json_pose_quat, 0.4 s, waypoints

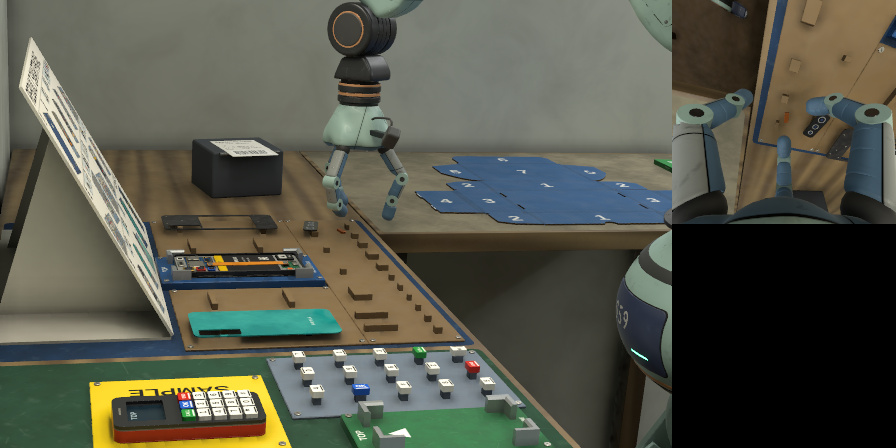R 391 -242 40, -1 5 -100, 99 -14 -1, 61, tips 0 -48 147, 30 17 137, -29 17 135. Base. Camera 622 1274 435, -13 -96 -26, -99 12 6
{"arm": {"position": [0.391, -0.242, 0.040], "rotation": [0.022, -0.755, -0.655, -0.014], "gripper": 0.061, "thumb": [0.000, -0.048, 0.147], "index": [0.030, 0.017, 0.137], "middle": [-0.029, 0.017, 0.135]}, "base": [0.000, 0.000, 0.000]}

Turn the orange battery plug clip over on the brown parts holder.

{"arm": {"position": [0.402, -0.261, 0.040], "rotation": [0.000, -0.782, -0.624, -0.006], "gripper": 0.026, "thumb": [0.000, -0.027, 0.133], "index": [0.014, 0.008, 0.133], "middle": [-0.014, 0.008, 0.133]}}
